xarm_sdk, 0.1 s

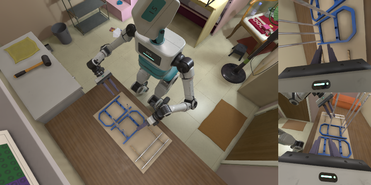R 464 -51 173, 3 81 -59, 100 -4 0, 34. L 530 260 105, 63 -28 -72, -74 7 -67, 23. Base. Camera 697 390 1162, -32 -28 -91, -67 75 1
right.set_servo_cartesian([464.4, -50.9, 172.9, 179.7, -53.7, 88.1])
right.set_gripper_position(227)
left.set_servo_cartesian([530.5, 260.0, 104.6, -137.1, -9.5, -103.9])
left.set_gripper_position(154)
base.move(0.0, 0.0, 0.0)

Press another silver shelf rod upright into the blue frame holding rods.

left.set_servo_cartesian([530.6, 261.5, 104.6, -136.0, 8.3, -115.8])
